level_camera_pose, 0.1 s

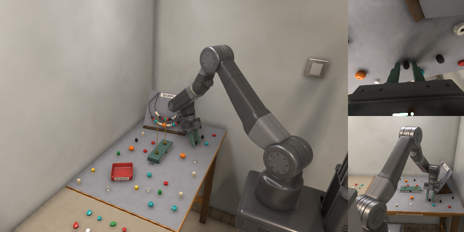R 154 732 1103, 30 91 -30, 69 1 73, 30. Base. Camera 748, 3 47 88, 100 -5 0
R539683526530591470569501573030 B500500500

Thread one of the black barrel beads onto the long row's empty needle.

R538683526530591470569501573011
